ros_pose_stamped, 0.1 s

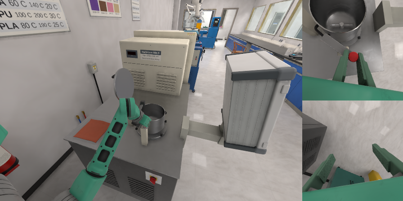R 378 -140 973, 0 0 -100, 0 -100 0, 104. L 434 528 1038, 47 25 -85, 46 -89 0, 22. Base. Head 63 35. Camera 240 79 1545, 37 74 -57, 89 -45 0
right_pose: {position: {x: 0.3784, y: -0.1396, z: 0.9731}, orientation: {x: -1.000, y: 0.000, z: 0.000, w: 0.000}}
right_gripper: {position: 0.1040}
left_pose: {position: {x: 0.4343, y: 0.5277, z: 1.0376}, orientation: {x: -0.933, y: -0.230, z: -0.267, w: 0.067}}
left_gripper: {position: 0.0216}
base: {forward: 0.0000, left: 0.0000, turn_left: 0.000}
head: {pan: 1.107, tilt: 0.605}

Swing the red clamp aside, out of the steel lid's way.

right_pose: {position: {x: 0.3778, y: -0.1404, z: 0.9730}, orientation: {x: -1.000, y: 0.000, z: 0.000, w: 0.000}}
left_pose: {position: {x: 0.4376, y: 0.5277, z: 1.0386}, orientation: {x: -0.910, y: -0.310, z: -0.261, w: 0.090}}
left_gripper: {position: 0.0012}
